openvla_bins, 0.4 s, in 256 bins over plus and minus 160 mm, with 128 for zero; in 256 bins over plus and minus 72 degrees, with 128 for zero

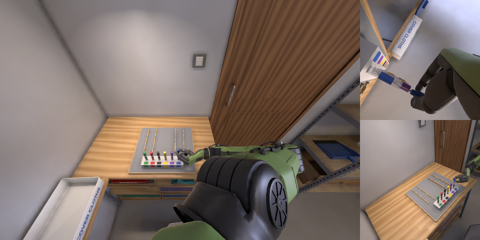R -4 185 689, -83 -34 45, -56 56 -61, 4, tips 15 32 125, 16 59 126, 6 44 72, -10 40 64. Base. Head -51 44. Camera 759, 0 -72 -69

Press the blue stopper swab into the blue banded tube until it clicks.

128 136 136 128 134 133 1 128 128 128 128 128 128 128 128 128 128 128 128 128 128 128 128 128
